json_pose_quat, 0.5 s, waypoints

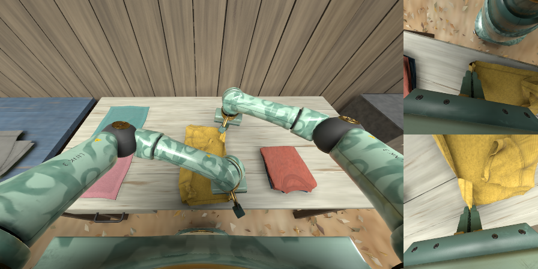R 573 -113 879, 25 -1 -97, 19 98 4, 3. L 279 -106 835, 1 -19 -98, 0 98 -19, 2. Base. Head 0 52. Camera 136 0 1381, 61 0 -79, 0 -100 0
{"right": {"position": [0.573, -0.113, 0.879], "rotation": [0.126, 0.096, 0.987, 0.008], "gripper": 0.003}, "left": {"position": [0.279, -0.106, 0.835], "rotation": [0.007, -0.001, 0.996, -0.094], "gripper": 0.002}, "base": [0.000, 0.000, 0.000], "head": [-0.001, 0.909]}

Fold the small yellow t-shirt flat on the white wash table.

{"right": {"position": [0.571, -0.055, 0.884], "rotation": [0.150, -0.001, 0.988, -0.028], "gripper": 0.002}, "left": {"position": [0.278, -0.077, 0.837], "rotation": [0.004, -0.002, 0.987, -0.160], "gripper": 0.003}}
